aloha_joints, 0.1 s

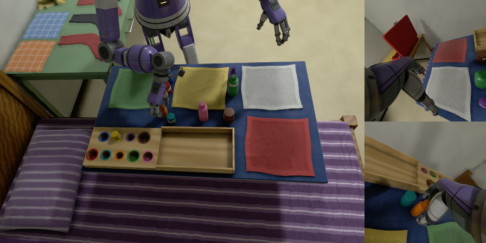R joints 36 21 -45 107 -10 -104 85, 433 -140 63, 0 0 -100, 70 -71 0, 51, tips 15 14 125, 24 80 126, 6 80 125, -10 40 66. L joints 5 51 21 138 39 -95 42, 363 359 242, 0 0 -100, -94 -34 0, 96, tips 15 12 123, 21 -106 124, 4 -106 125, -13 -107 122. Torso joints 496. Base. Camera 1094 -92 992, -52 2 -85, 25 96 -13
[0.094, 0.897, 0.364, 2.413, 0.676, -1.651, 0.728, 1.00, 0.015, 0.012, 0.123, 0.021, -0.106, 0.124, 0.004, -0.106, 0.125, -0.013, -0.107, 0.122, 0.620, 0.361, -0.784, 1.868, -0.167, -1.822, 1.482, 0.53, 0.015, 0.014, 0.125, 0.024, 0.080, 0.126, 0.006, 0.080, 0.125, -0.010, 0.040, 0.066, 0.496, 0.000, 0.000, 0.000]

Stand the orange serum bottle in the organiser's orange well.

[0.094, 0.897, 0.364, 2.413, 0.676, -1.651, 0.728, 1.00, 0.015, 0.012, 0.123, 0.021, -0.106, 0.124, 0.004, -0.106, 0.125, -0.013, -0.107, 0.122, 0.612, 0.360, -0.786, 1.850, -0.173, -1.800, 1.489, 0.53, 0.015, 0.014, 0.125, 0.024, 0.080, 0.126, 0.006, 0.079, 0.125, -0.010, 0.040, 0.066, 0.496, 0.000, 0.000, 0.000]
